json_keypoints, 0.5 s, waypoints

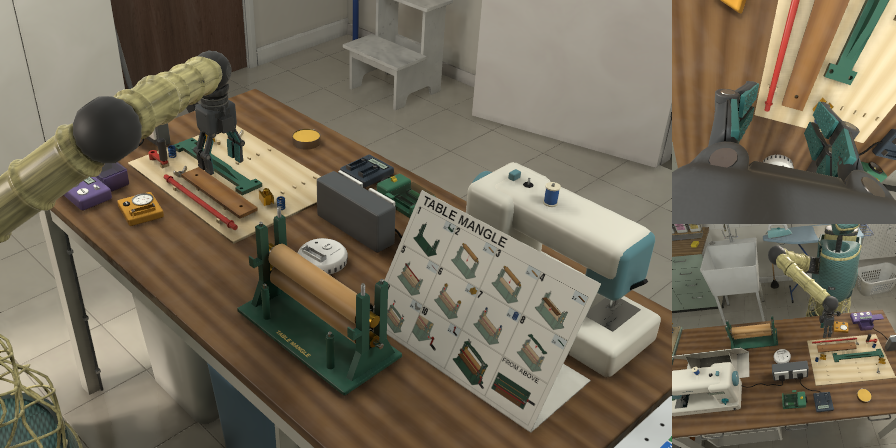R 749 7 167, 0 0 -100, 95 33 0, 72. Base. Camera 345 -1745 1204, 30 76 -57, 93 -38 -1
{"arm": {"points": [748.8, 7.9, 287.1, 705.2, -7.7, 167.1, 792.5, 22.4, 167.1]}, "base": [0.0, 0.0, 0.000]}

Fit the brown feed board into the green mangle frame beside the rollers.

{"arm": {"points": [728.8, 174.1, 217.5, 685.6, 159.3, 97.3, 772.9, 189.4, 97.7]}}
